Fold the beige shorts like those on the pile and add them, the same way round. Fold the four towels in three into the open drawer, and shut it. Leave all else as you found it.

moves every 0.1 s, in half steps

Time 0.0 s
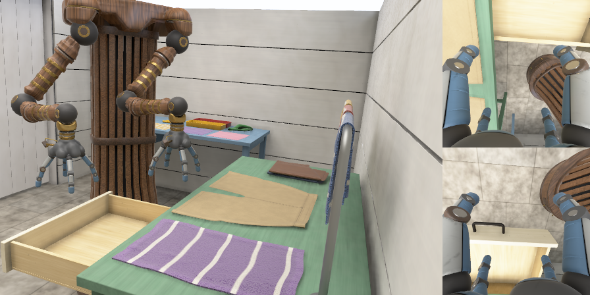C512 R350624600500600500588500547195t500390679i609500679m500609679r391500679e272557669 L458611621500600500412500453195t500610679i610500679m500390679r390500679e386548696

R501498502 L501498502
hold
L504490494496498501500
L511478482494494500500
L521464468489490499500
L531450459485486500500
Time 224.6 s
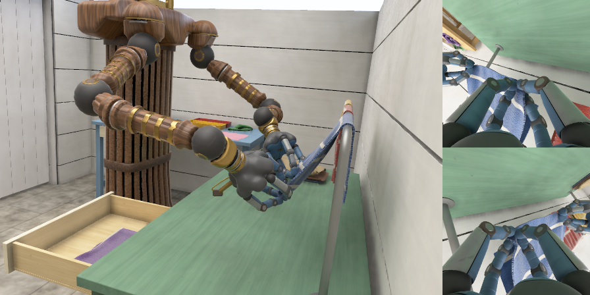C512 R546581481574555538537419545008t500485676i508499672m501512674r485500675e407525511 L566581534531555423502581559004t500512677i508500675m501488677r485500677e566544692

R457494518502500512500 L458494520506498511500
R457494518504500513500e479474494 L457494518506500513500
R457494518504500513500e479472494 L457496518506500513500
R457494516502500514500e480474496 L458496520506498511500
R457494518502500512500e480474496 L458496520506498511500
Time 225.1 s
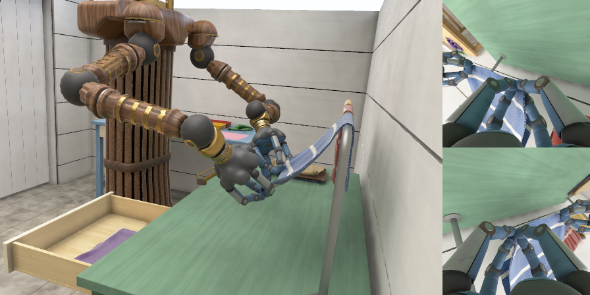C512 R533581485567564539548423542008t500484676i508499672m501512674r485500675e398519510 L554581540525563426491577563004t500512677i508500675m501488677r485500677e565545692

R457494518504500511500 L457494518506500513500
R455494517504500513500i495501498 L457494518508500512500e501492489
R457494516502500514500 L457494518507500510500e501492489
R457496518502500514500 L460496519506498511500e499498490
R457496518504500513500t500507496 L458498520506498513500
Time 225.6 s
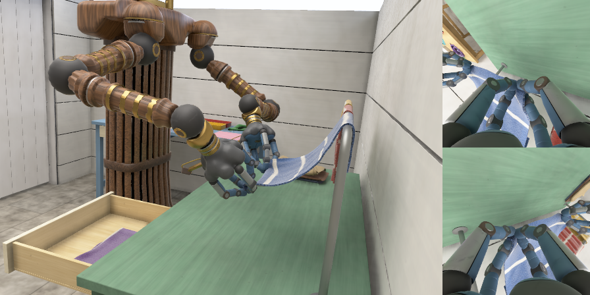C512 R522580489559570540558429540008t500484676i508499673m501512674r485500675e390511510 L542580544518570431482572567004t500512677i508500675m502488677r485500677e565545691

R457496518504500513500 L457496518506500513500
R459496517502500512500i495501497 L457496518506500511500
R459496517502500512500m499490495e485476500 L459498517506498511500
R457498518503500510500e485478500 L459500517505500509500
R459500515501500508500 L459502517504500507500
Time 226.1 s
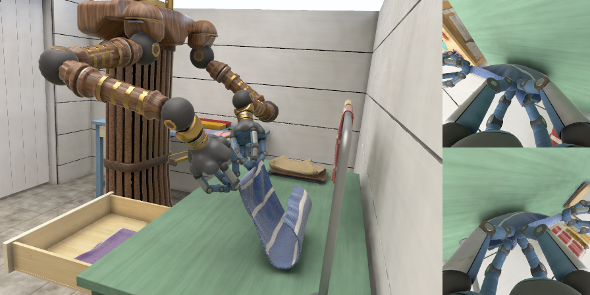C512 R510581493552575542565434537007t500485676i508499673m501512675r485500675e383505511 L531580549511575434476566571004t500512677i508500675m502488677r485500677e563547689

R459504517501500508500 L460504519504500507500
R459506515501500508500 L462506519506498506500e493504490
R461510517501500508500 L461510517506498504500e494502489
R461512517501500508500 L461514517504500505500
R461514517500500506500 L459516517504500507500
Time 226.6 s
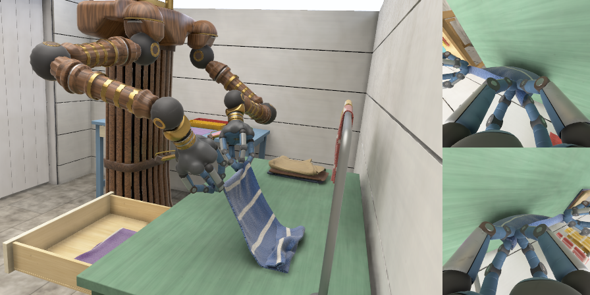C512 R499584497546578542570439537007t500485676i508499673m502512675r485500675e376502513 L520584553508578438471561573004t500512677i508500675m502488677r485500677e561550688

R459518517500500506500e483498507 L459518517504500507500
R459520517502500508500e489492504 L459520517504500505500
R461520515501500508500 L462522519504500505500
R461520517501500508500 L462522519504498507500
R463520516501500508500 L463522516506498506500e487510494
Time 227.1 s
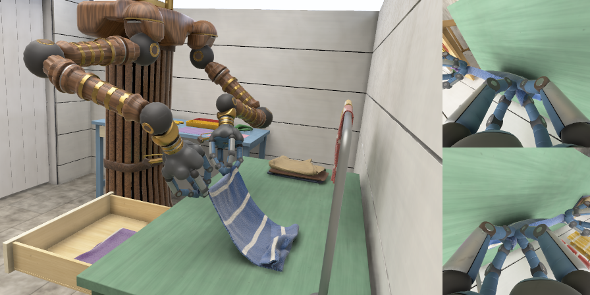C512 R489590501541581542574443536007t500485676i508499673m502512675r485500675e370501515 L509590557503581441467557576004t500512677i508500675m502488677r485500677e556555688

R464522514500500506500t500507497 L465522515506500504500e489506493
R478512509499500504500 L478514511
R491502505r511500495
Rt500507496m498490494
Ri494501497r511500494
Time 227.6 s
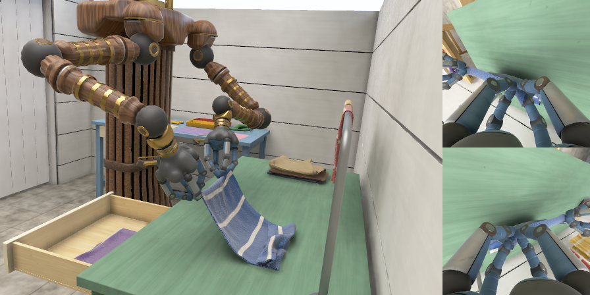C512 R485593503539582542576445536007t500486676i508499673m502512675r485500675e368500517 L506593558502582443466555577004t500512677i508500675m502488677r485500677e555557688

Rm498489494
Rr511500494
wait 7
R492514507501500502500 L490514507501500502500
R482530510499500504500 L480530511501500504500
R476536510499502504500 L476536510503498503500
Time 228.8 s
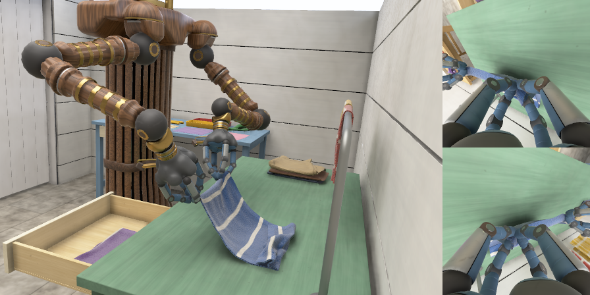C512 R484595503538582543576446536007t500485676i508499673m502512675r485500676e368502517 L504595559501582443466554577004t500512677i508500675m502488677r485500677e553559688

R476532510499502504500e497510503 L478534511503498503500
R476532512499500504500e499510503 L476534512503500503500
R476532512499500504500e499510503 L476532512
R476532510499500504500e499508503 L475532512503500503500
R474530510499500504500 L475532512
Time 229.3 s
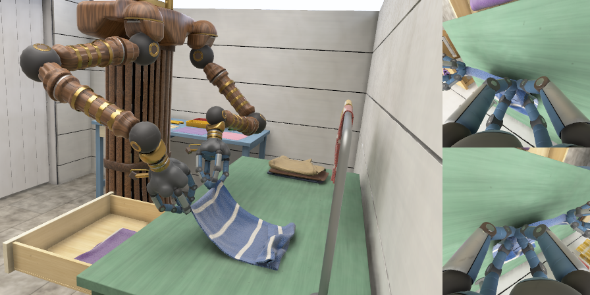C512 R476606506535584542579449535007t500485676i508499673m502512675r485500676e366504518 L497606561499584446464550578004t500512677i508500675m502488677r485500677e549564689

R472528511499500504500 L475530512503500503500e489510497
R473528513499500504500 L473528513e489510497
R473528513499500504500 L471528514503500503500e485512499
R473526513 L471528514e483514499
R470526512499500503500 L473526513e484514501
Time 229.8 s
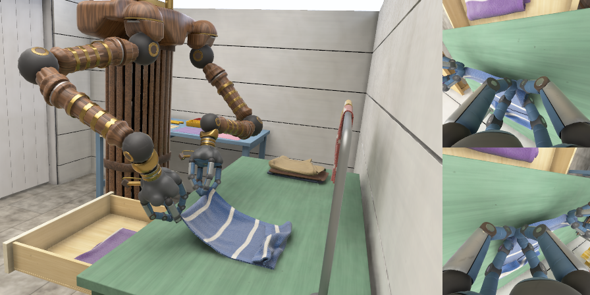C512 R469614509532585542580452535006t500486676i508499673m502512675r485500676e363507521 L490614564497585448462547580004t500512677i508500675m502488677r485500677e545567690

R468524512 L469524514e482516502
R467524515 L467524515e482516502
R467524515 L467524515e484514501
R466522513 L467524515
R466522513 L467522515
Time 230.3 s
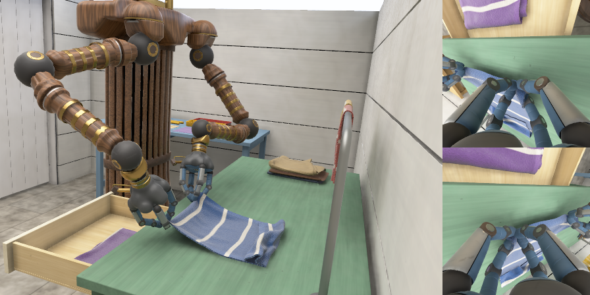C512 R460622512532585542581453535006t500486676i508499673m502512675r485500676e358510525 L481622567496585448462547580004t500512677i508500675m502488677r485500677e540572691

R467520515 L465520515
R467518515 L466518517
R478510509 L478510511
hold
hold
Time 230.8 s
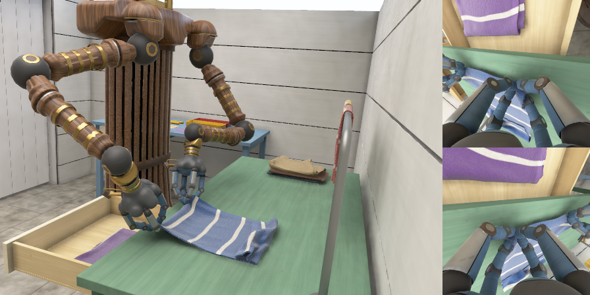C512 R454626514532585542581453535006t500486676i508499673m502512675r485500676e354512529 L475626570497585448462547580004t500512677i508500675m502488677r485500677e536575692

hold
hold
L499498504
R498498501
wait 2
Rr512500494
